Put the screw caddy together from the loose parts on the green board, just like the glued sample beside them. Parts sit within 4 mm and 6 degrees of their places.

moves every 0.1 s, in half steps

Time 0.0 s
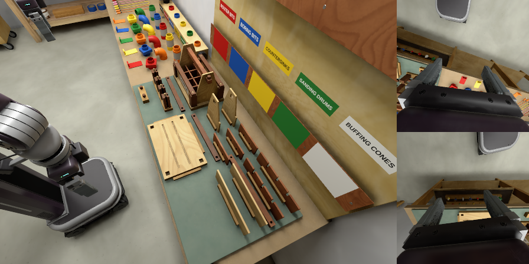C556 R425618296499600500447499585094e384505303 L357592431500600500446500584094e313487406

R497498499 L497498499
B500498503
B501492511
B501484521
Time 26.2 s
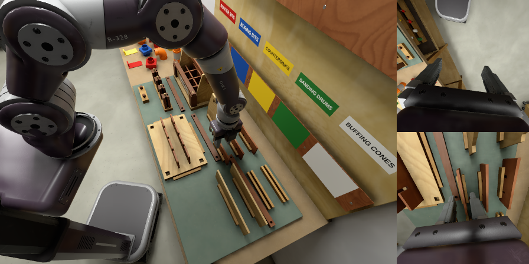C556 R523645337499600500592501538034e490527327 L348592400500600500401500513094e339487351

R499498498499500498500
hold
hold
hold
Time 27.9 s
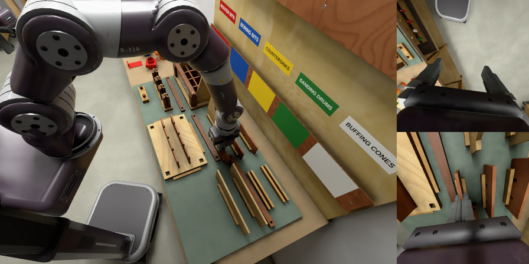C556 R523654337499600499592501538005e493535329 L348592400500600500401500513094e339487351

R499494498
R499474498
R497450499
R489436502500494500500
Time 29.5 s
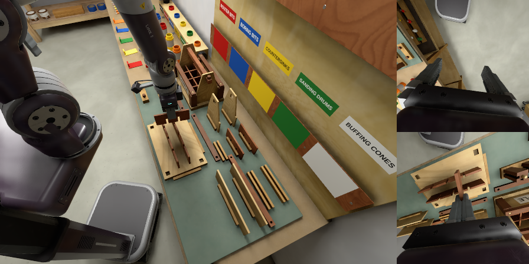C556 R476628356501600500473501596005e459505339 L348592400500600500401500513094e339487351

R461524512501466502500
R478526506501482502500
R492520502
R497510499
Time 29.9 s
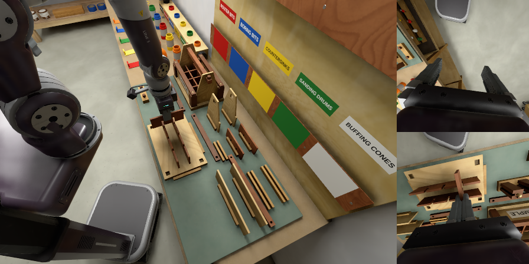C556 R472633357500600500462500593005e459508343 L348592400500600500401500513094e339487351

R499504498500500500500
hold
hold
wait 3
R499504498
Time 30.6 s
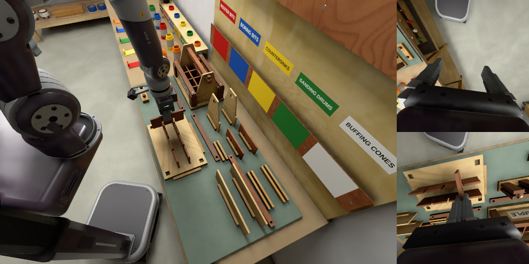C556 R472633357500600500462500592005e459509343 L348592400500600500401500513094e339487351

R500510500
R500510500
R499508498
R499510498
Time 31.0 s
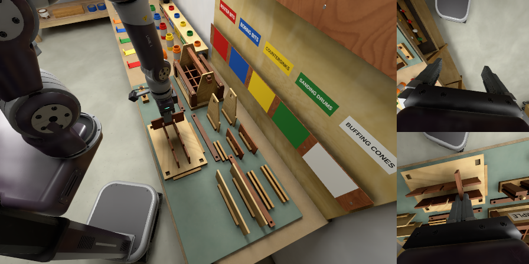C556 R472636357499600500462500592005e460511345 L348592400500600500401500513094e339487351

R499514498
R499528498
R498542497
R499548498e514544515 Le498500501
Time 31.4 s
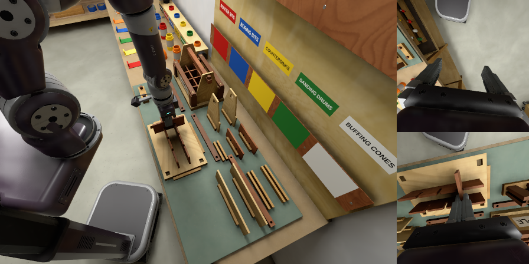C556 R472643357499600499462500592005e463516347 L348592400500600500401500513094e339487351

R499546498e507544507 Le500498500
R499532498e503530505
R499516498e500518500 Le500500500
hold
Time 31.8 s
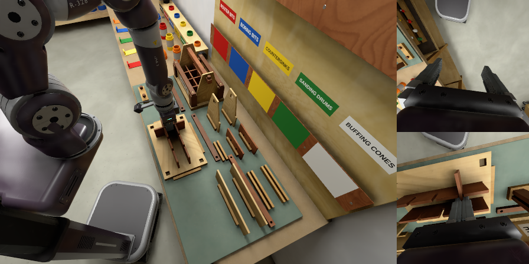C556 R472650357500600500462500592005e464523349 L348592400500600500401500513094e339487351

R499500498
hold
hold
R499500498500500500513
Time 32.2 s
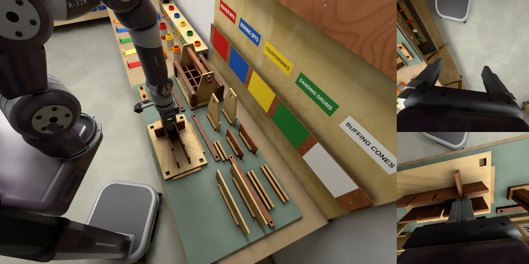C556 R472650357500600500462500593005e464524348 L348592400500600500401500513094e339487351

hold
hold
hold
R498486497
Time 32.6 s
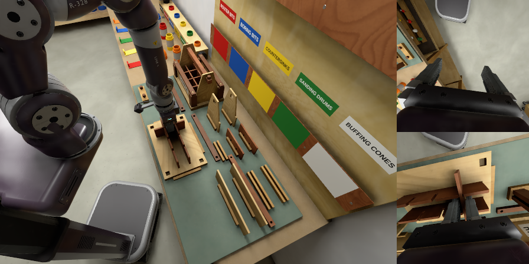C556 R472650357499600500462500592018e464524349 L348592400500600500401500513094e339487351

R498466497
R503452498500502500500
R510448496500508500500
R525458492500518500503
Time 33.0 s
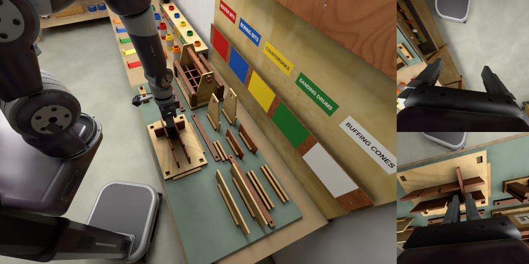C556 R474640357500600500466500594019e462516345 L348592400500600500401500513094e339487351

R546476486500532500500
R565494484500546500500
R583502482500558500500
R594504478500566500505
